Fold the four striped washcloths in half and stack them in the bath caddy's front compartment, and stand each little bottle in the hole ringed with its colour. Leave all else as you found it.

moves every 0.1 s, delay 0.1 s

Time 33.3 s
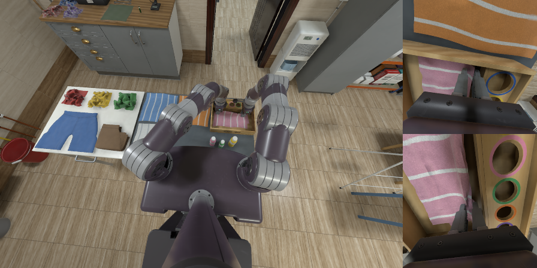C569 R578721372500600500509500600015e569605335 L533721376500600500509500600016e502618333

hold
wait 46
R499498499 L499498499
R499496499 L499496499
R499494499 L499494499
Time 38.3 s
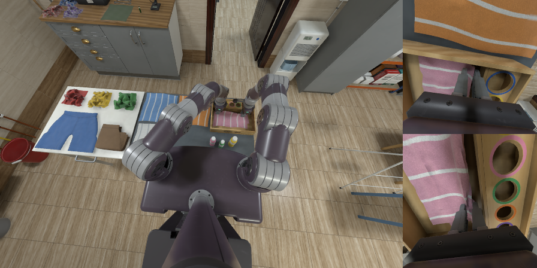C569 R578721372500600500509500600015e569605335 L533721376500600500509500600016e502618333

R499492499 L499492499
R499491499 L499491499
R499490499500500500504 L498490499500500500504
R499485500 L498485499
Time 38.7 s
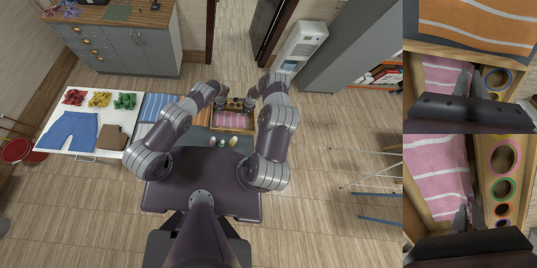C569 R578718372500600500509500600015e569602335 L533718376500600500509500600016e502615333

R498480499500500500504 L498480499500500500507
R497475499 L497475499
R496471499500500500505 L496471499500500500504
R495470499 L495470499
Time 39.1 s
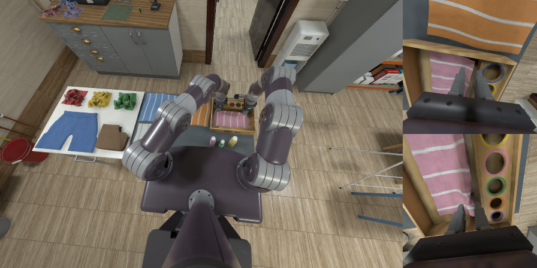C569 R578709372500600500509500600029e568595333 L532709376500600500509500600028e502606333

R496472499 L495471499
R497478499 L497478499
R498485499 L498485499
R499492500
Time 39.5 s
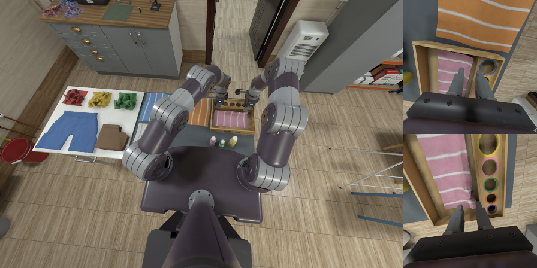C569 R576698372500600501509499600029e567585331 L531698376500600500509499600028e501596333

L499497500500500500503
L499499499
hold
hold
hold
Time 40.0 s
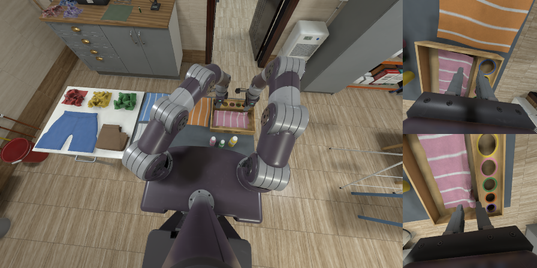C569 R576697372500600500509500600029e567584331 L531697376500600500509500600031e501594332

R500502499 L499502499
R502506499 L499506499
R505511499 L500511498
R507515499 L500515498
R508517499 L499518497
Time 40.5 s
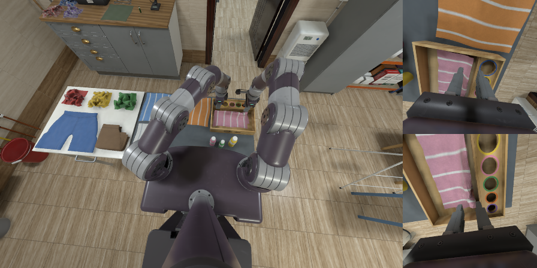C569 R578700372500600500509500600029e568587332 L531700376500600500509500600031e501597333

R507518498 L499518497
R505517498 L499517498
R503516499 L499516498
R501514499 L499514498
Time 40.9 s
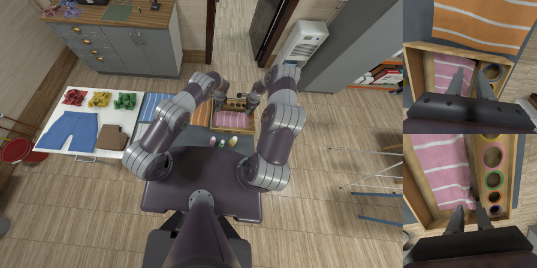C569 R581708372500600500509500600029e570594333 L531708375500600500509500600031e502603333

R500512499 L499513499
R499512499 L498513499
R499511500 L498512499
R499511499 L499510499
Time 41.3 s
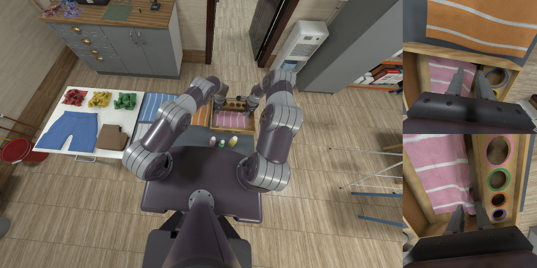C569 R582714372500600500509500600029e571600334 L531714375500600500509500600031e502610333

R499509499 L499509499
R499506499 L499506499
R499504499 L499504499
hold
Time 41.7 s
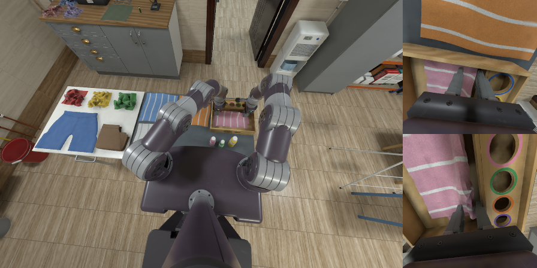C569 R582719372500600500509500600029e571604334 L531719375500600500509500600031e502614333

hold
L499499499
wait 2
L499501499
R499498499 L499503498
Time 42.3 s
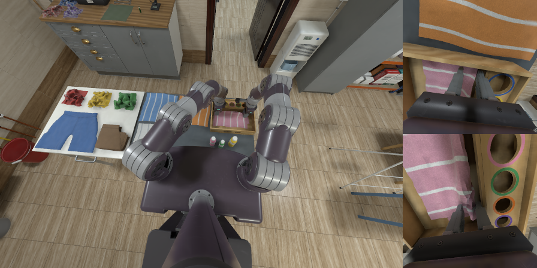C569 R582720372500600500509500600029e571604334 L531720375500600500509500600031e502615333

L499504498
L499504498
hold
hold
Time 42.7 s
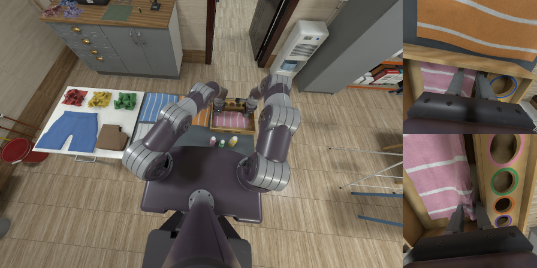C569 R582720372500600500509500600029e571604334 L531722375500600500509500600031e502616333

hold
R499499500500500500497 L498501499499500500495
hold
hold
